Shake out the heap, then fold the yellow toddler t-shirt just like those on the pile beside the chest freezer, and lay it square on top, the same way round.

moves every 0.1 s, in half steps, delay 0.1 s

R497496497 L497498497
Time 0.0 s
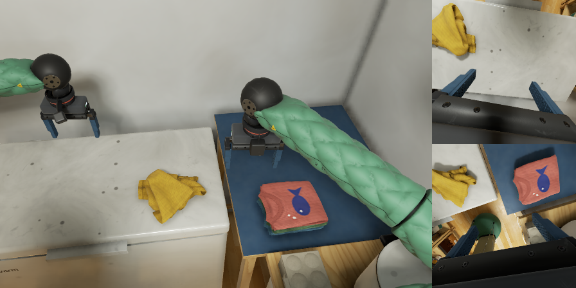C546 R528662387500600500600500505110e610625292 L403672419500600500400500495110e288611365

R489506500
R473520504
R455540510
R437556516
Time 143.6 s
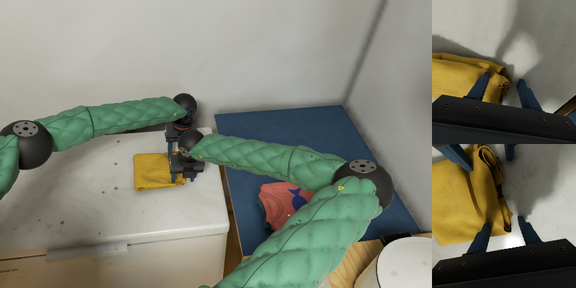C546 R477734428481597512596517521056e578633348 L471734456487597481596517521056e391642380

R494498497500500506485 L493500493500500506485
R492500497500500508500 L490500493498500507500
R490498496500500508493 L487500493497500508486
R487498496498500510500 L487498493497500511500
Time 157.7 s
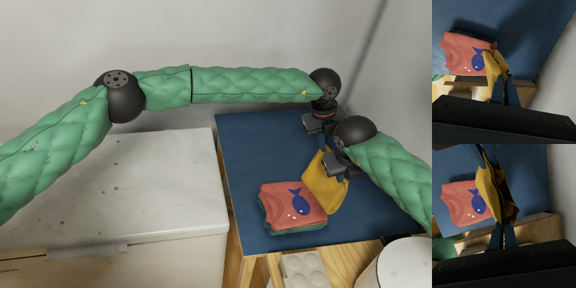C546 R591676389521596520596476517004e612605256 L586676416526596489596476517005e447612391

hold
R494510503499508496500 L504510504500506497500
R494524508500514492500 L510526510500514492500
R493530510502516490500 L510534510500514489500
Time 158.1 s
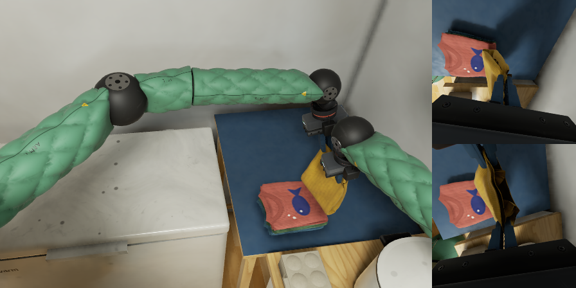C546 R591679390524595519596473512004e611605259 L588679417528595487596473511005e449616391

R493530504500514489500 L503532506500512489500
R487528498500508489500 L494526500502508487500
R482526495500502486500 L485524495502502484500
R469522494502498482500 L466522494502498482500
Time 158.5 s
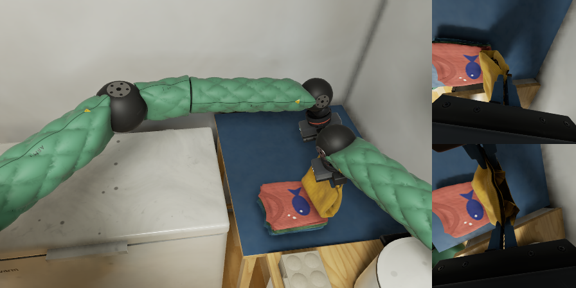C546 R590685390532593517594467505004e611606262 L588686418534593486594466506005e446620392

R455522491500496477500e488500539 L452520493502496479500
R446526490500494475500 L442524492500494475500
R442532489502494473500 L435534487501494472500
R441542488502494473500 L434542486501494472500
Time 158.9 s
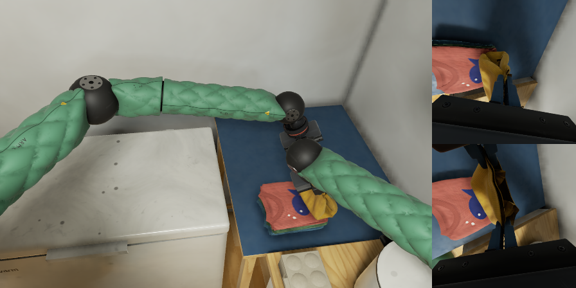C546 R578693388549585520586449508004e608606270 L576693416552585490585448508005e422626405

R442546486502494470500 L435546485502494473500
R442550486503492472500 L435548485502494473500
R444552485502492473500 L437552486502494473500
R454544489502494476500 L448544489502494476500
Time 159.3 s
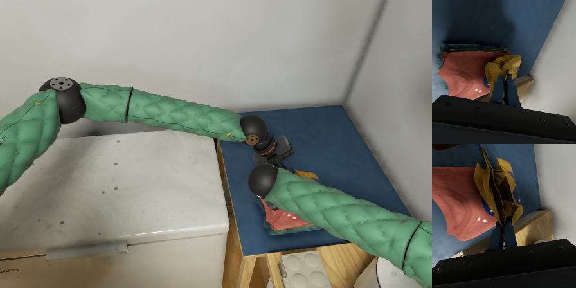C546 R566704385564572525573432511004e603610282 L562704413569572494573432511005e401634410

R463534494503496480500 L459534489503494480500
R479518495 L477516494
L492504497500500497500
hold
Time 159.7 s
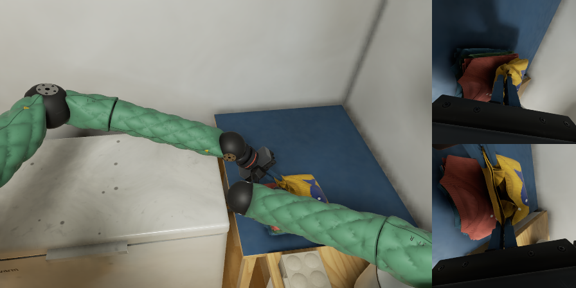C546 R561709384570566527566426511004e601613288 L557709412575566497566426512005e393638411

L499496496
Le514504497
hold
R497496500
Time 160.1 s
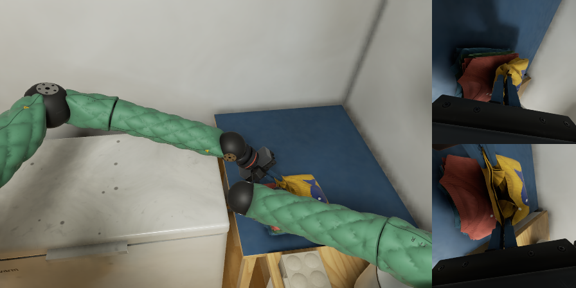C546 R562709384569567527567426511004e601613288 L557709412575566497566426512005e394637411

hold
hold
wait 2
R489508497502498490500 L486508494503500492500
R479520495502496482500 L475518491505498485500
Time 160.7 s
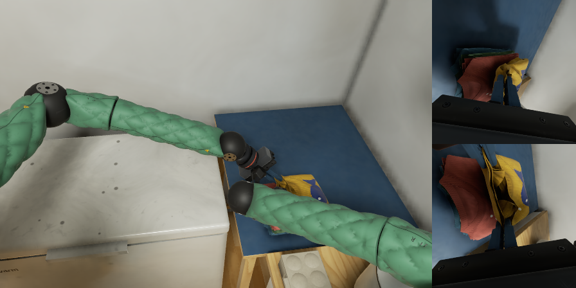C546 R561710384571565528565425511004e600614290 L556710412576565497565424511005e392638411

R473524495503498480500 L470524492503498480500
R476522495503500483500 L475522494502500482500
R479520495502500484500 L480522491502500484500
R485516495502500487500 L485514493503500489500
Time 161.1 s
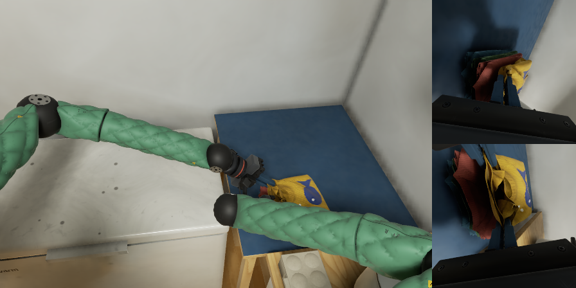C546 R556716383578555530554417510004e595618298 L551716411584555499555417510005e384650411

R490512496502500490500 L489512491503500492500
R494506497502500493500 L492508494502500493500
R496502499
hold
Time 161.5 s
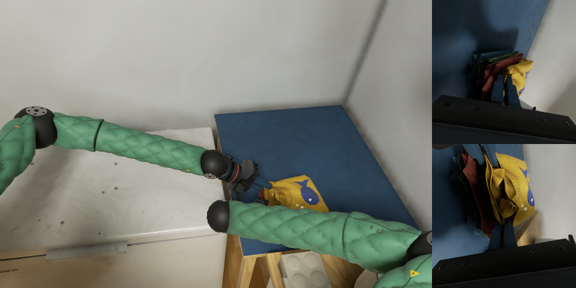C546 R555718383581550531550414509004e593619301 L550718410586551500551414509005e380656409

hold
hold
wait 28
R500498497 L501498496
R503498497500500500518 L504500496497500500517
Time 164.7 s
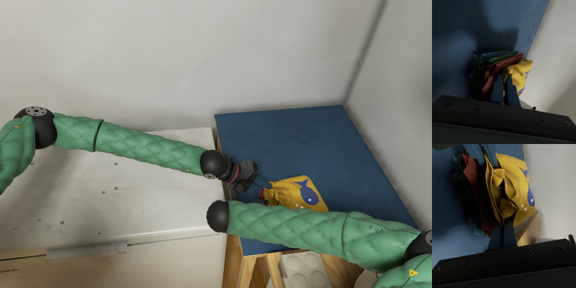C546 R555718383581550531550414509004e593619301 L550718411586551500551414509005e380656409

R504498499 L504500496
hold
L499506496
hold
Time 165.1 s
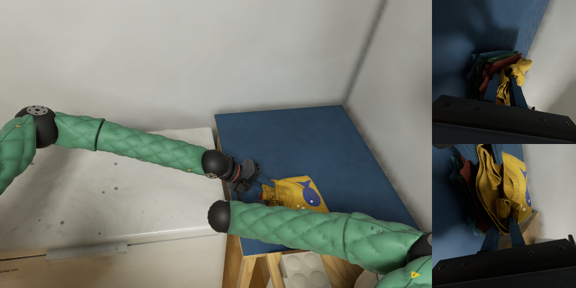C546 R556718383581550530550414509022e593619301 L551718411586551499551414510022e382655410

L499500496
R496500499 L496500496
R490498498 L489498494e508484503
R482496495 L482496493e500486503
R472492494 L473492492e491490503
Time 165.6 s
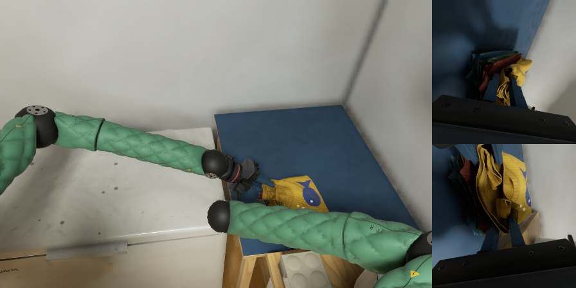C546 R555718383581550530550414509022e593619302 L550718410586551499551414510022e380655410

R466490494 L469490491e486492503
R463486494 L463486491e482488504
R462482492 L462482489e479486504
R462480492500500503500 L463480488501500501500e480478505
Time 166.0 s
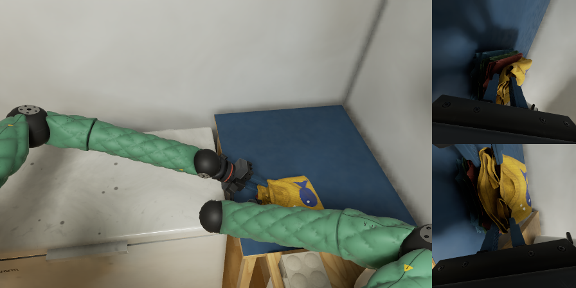C546 R548716382581551531550414509022e590619305 L543716410586551499551414510022e372655410

R463478494500500506500 L463480488501500504500e484468507
R469476494498500507500 L470478490498502507500e491460508
R476476495498500507500 L476476492498502507500e500458508
R487484496 L487484493500500506500e508470506
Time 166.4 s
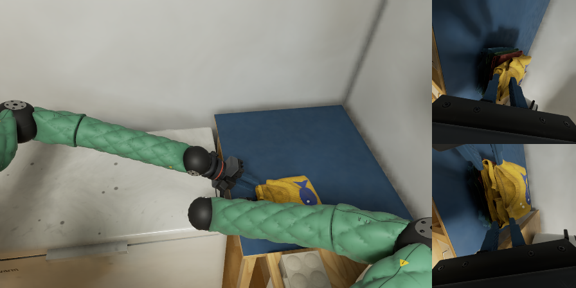C546 R542712380579554530553416510022e590618305 L537712408585553499553416510022e368651411

hold
hold
hold
hold
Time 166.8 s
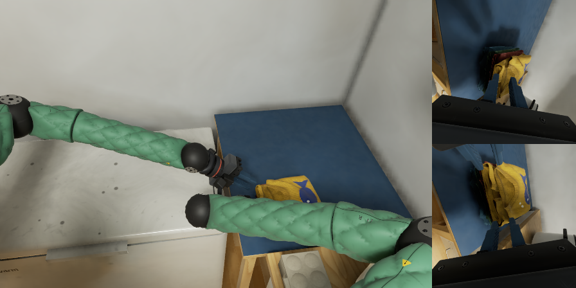C546 R540710380578555530555417510022e590617305 L535710408583555499555417510022e367648411

hold
R500498497
R501498496
hold
hold
